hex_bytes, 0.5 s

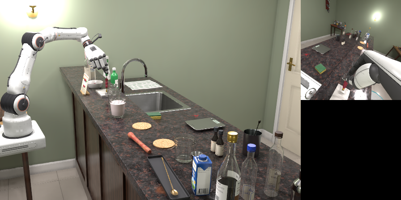R -289 472 2172, 32 94 12, 48 -5 -88, 0, tips 23 58 176, 24 74 179, 9 62 98, -14 58 87, -31 57 79. Base. Camera 647, 0 29 96, 100 -1 0

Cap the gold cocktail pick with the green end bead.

79C7C38F17F677D803FEF7F579A8267E683A8208008018028018008008017FF7EE800800800
